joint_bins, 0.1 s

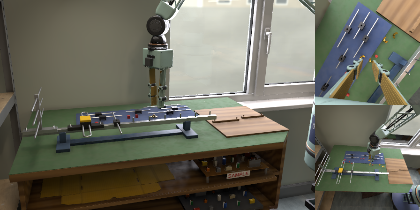R joints 29 45 103 1 32 124, 717 -372 898, 1 1 -100, -45 90 0, 40. Torso joints 157. Base. Camera 1046 933 1293, -23 -93 -29, -97 24 0

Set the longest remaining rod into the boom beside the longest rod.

133 127 132 127 125 143 58 128 128 128 128
